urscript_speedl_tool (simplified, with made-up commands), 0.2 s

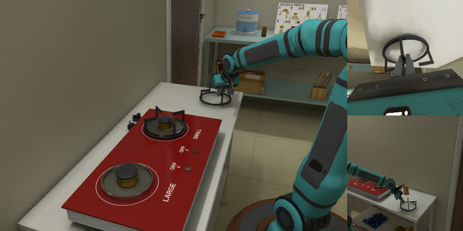R 219 531 1207, -14 85 51, -96 0 -27, 6. Camera 593, 0 47 88, 100 0 0

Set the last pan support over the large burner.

speedl(in_tool([-0.045, 0.027, -0.129, -0.13, 0.00, -0.19]), a=5)
rq_move(255)
